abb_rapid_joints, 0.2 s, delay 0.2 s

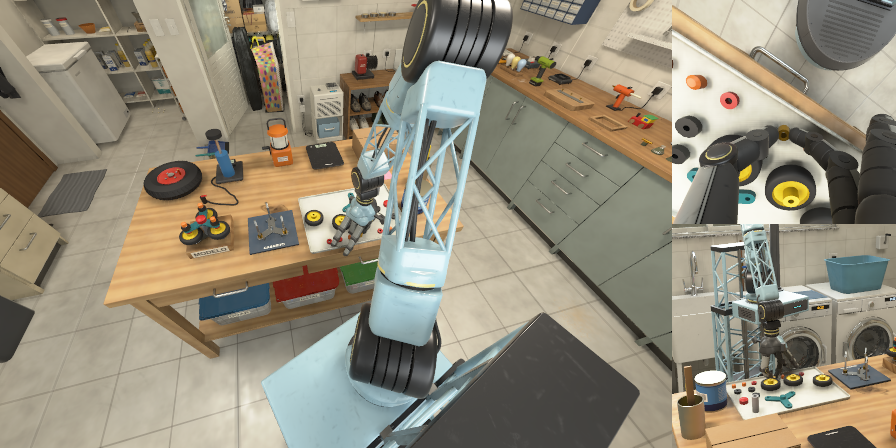R joints 48 34 17 127 -24 22 -112, 480 -283 908, 0 0 -100, -18 98 0, 12, tips 0 -19 176, 30 115 165, 0 16 178, -30 119 162. Torso joints 563. Camera 4 159 1711, 54 -37 -76, -56 -83 0
MoveAbsJ [48.4,33.6,16.7,127.1,-24.0,22.2,-112.4], vmax, fine, tool0;
g_MoveTo 12.0;
Set_thumb [0.0,-19.3,175.7];
Set_index [30.3,114.8,165.4];
Set_middle [0.0,16.1,177.8];
Set_ring [-30.3,118.9,161.9];
Set_torso [562.9];

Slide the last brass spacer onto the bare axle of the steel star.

MoveAbsJ [49.6,31.9,18.1,127.1,-23.1,24.0,-113.1], vmax, fine, tool0;
g_MoveTo 0.0;
Set_thumb [0.0,-11.3,172.7];
Set_index [30.3,108.6,169.4];
Set_middle [0.0,5.2,174.0];
Set_ring [-30.3,106.5,170.3];
